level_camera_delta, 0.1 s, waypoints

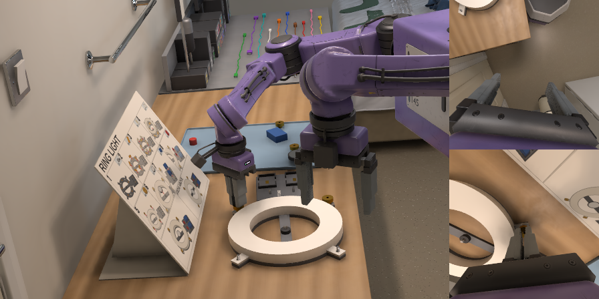R -64 824 1529, 0 100 0, -68 1 73, 9. L 113 587 1054, 0 100 0, 88 0 -48, 94. Base. Camera 868, -5 41 91, 99 12 0

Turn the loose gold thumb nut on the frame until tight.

R500503500500456500501 L500500499500501500500 B500500500
